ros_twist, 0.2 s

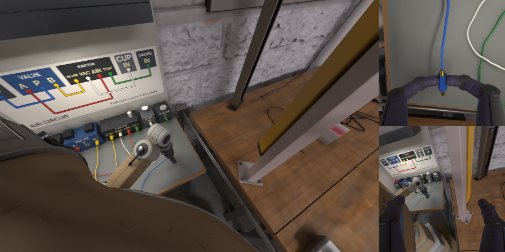R 241 -256 544, 45 78 -44, 76 -59 -27, 126, tips 0 -74 146, 0 74 147. L 288 257 59, 9 3 -100, 35 93 6, 8, tips 0 13 130, 0 -12 131. Base. Head 27 51. Camera 80 33 671, 56 29 -78, 45 -89 0

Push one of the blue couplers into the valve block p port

right_twist: {linear: {x: 0.000, y: 0.000, z: 0.000}, angular: {x: 0.00, y: 0.00, z: 0.00}}
right_gripper: {position: 0.126}
right_thumb: {thumb_x: 0.000, thumb_y: 0.000, thumb_z: 0.000}
right_index: {index_x: 0.000, index_y: 0.000, index_z: 0.000}
left_twist: {linear: {x: -0.048, y: 0.214, z: 0.066}, angular: {x: 0.12, y: -0.15, z: 0.64}}
left_gripper: {position: 0.000}
left_thumb: {thumb_x: 0.000, thumb_y: -0.005, thumb_z: -0.005}
left_index: {index_x: 0.000, index_y: 0.010, index_z: -0.005}
cmd_vel: {linear: {x: 0.000, y: 0.000}, angular: {z: 0.00}}
head: {pan: 0.00, tilt: 0.00}
